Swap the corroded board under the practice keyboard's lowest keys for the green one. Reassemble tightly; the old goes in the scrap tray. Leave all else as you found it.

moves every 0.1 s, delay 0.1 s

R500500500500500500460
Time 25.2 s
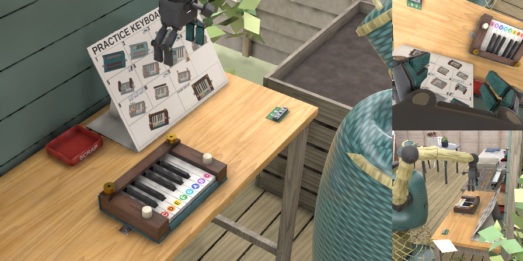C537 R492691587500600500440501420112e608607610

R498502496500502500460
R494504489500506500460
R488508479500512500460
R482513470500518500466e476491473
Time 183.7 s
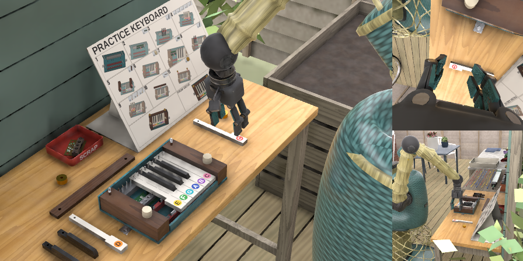C537 R525734577515597519420500560058e602596587

R521519534505500497500e499502505
R513520521504500497500
R507517511
R502510504
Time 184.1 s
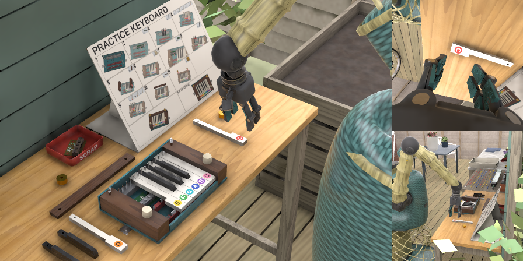C537 R533742590519595524420501560058e604598590

hold
R500500500501500500500
hold
R500501499
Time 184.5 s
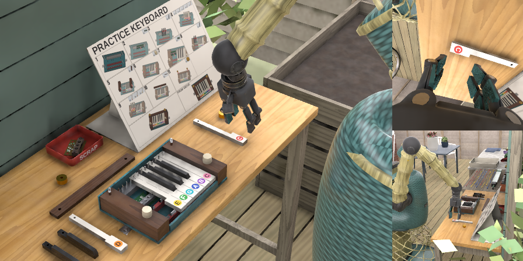C537 R533743590519595525420501560058e601598590

R501502498500501501500
R502504497
R502508497500501500500
R501512499e490504501
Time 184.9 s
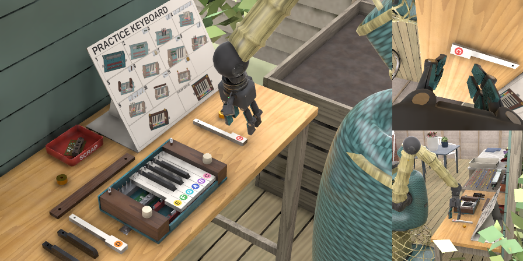C537 R534745589519595525421500561058e600598588

R500514500e489505502
R500513500e489504501
R500509499e492502500
R500504499e496501500
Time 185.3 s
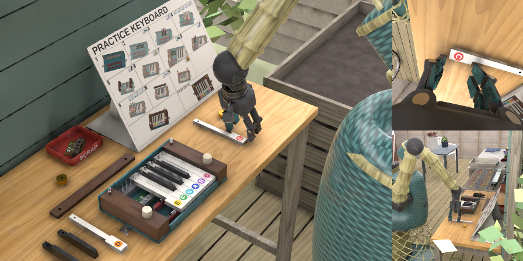C537 R534750589519595524421500561058e596599589

R500502500
hold
hold
hold
R500499500500500500460
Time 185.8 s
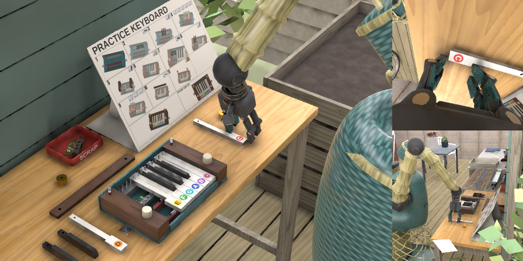C537 R534751589519595524421500561058e594600589

R500499500500500500460
R500500500500500500460
R500500500500500500460
R500500500500500500490
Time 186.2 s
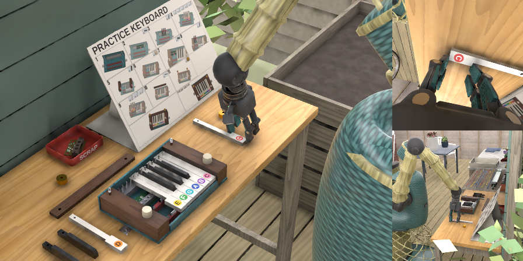C537 R534751589519595524421500561047e595600589

R500500500500500500490
R500500499500500500490
hold
R500500500
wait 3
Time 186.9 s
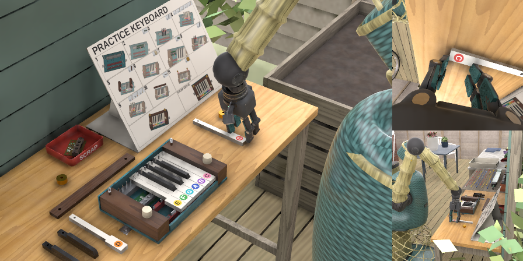C537 R534751590519595524421500561047e595600589

Re501502505
Re503505514
Re505508520
Re506509523
R500497500e506506517
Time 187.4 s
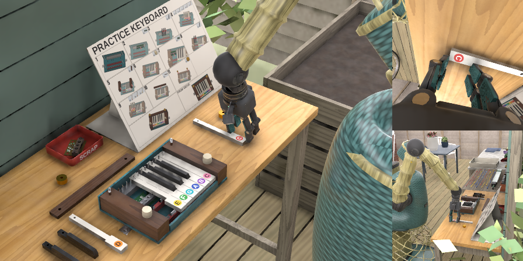C537 R534751589519595524421500561047e596601594

R500490499e509498501
R498481496e513492492
R494469489e517490490
R488463481e514490488
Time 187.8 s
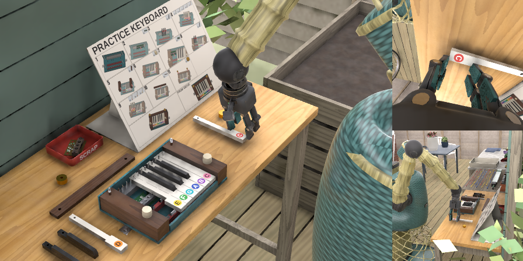C537 R533745588519595524421500561047e602600595

R481465469e502491483
R474471458e489493478
R470479452e478496473
R469486450500500500500e472499472
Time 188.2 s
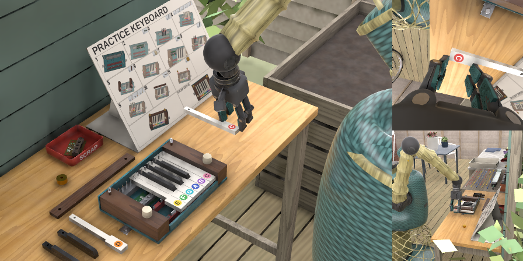C537 R526732576519595525421500561047e602597589

R468492449e468501472
R468496449e466503471
R467499447e464505470
R468502448500499500500e464507470
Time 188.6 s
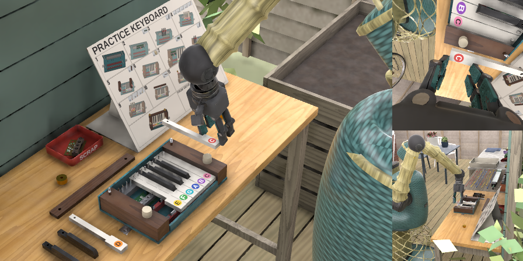C537 R511727552519595525421500561047e585598572

R468505449e464510469
R468507448e463512468
R469510450e464513468
R470512453e466515469
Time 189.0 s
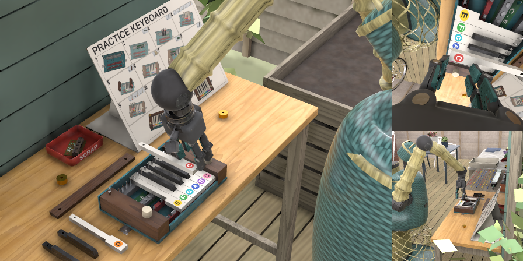C537 R497729529519595526420500560047e570602558

R475515459e470516473
R480515468e474515481
R487515480e478515498
R493513490e482514510
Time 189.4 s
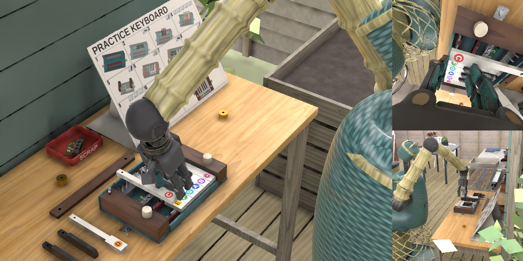C537 R488734514519595526420500560047e560607550

R497507496499500500500e491509510
Re498503504
hold
hold
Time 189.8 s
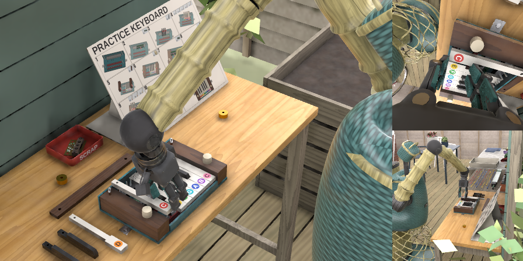C537 R486738511519595525420500560047e556611552

R500501501
R501502500500501500500
R501505500e495504503
R500508500e492507507
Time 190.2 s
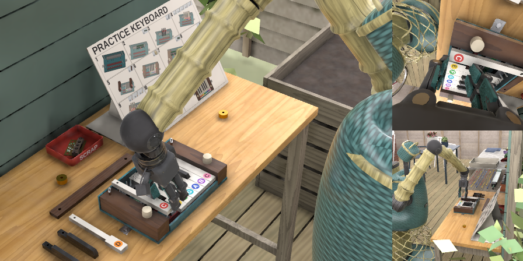C537 R487738512519595525420500561047e555612553

R500510500e492507505
R500511500e493506502
R500510500e492507504
R500509500e492508507
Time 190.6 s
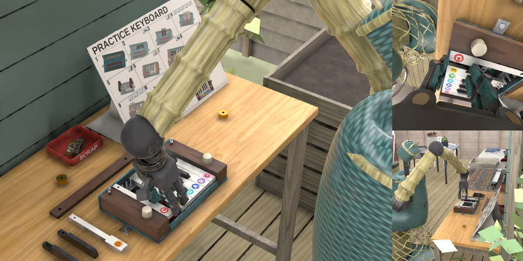C537 R487742512519595525420500560047e552614554

R500506500e495505505
R500503500e497503501
R500502500e497502500
R499502500e498502499
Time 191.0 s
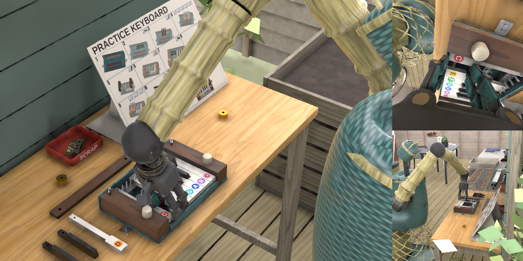C537 R487745511519595525420500560047e550616556

Re498502499
hold
hold
R499502500500500499510
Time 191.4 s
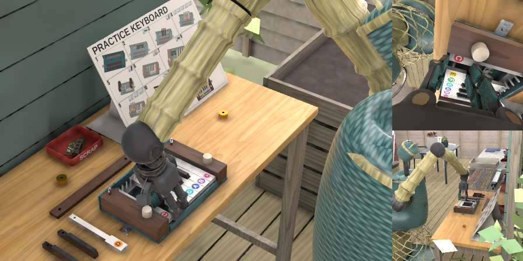C537 R486745511519595525420500561047e550616556

R499502500500500499508
hold
hold
hold
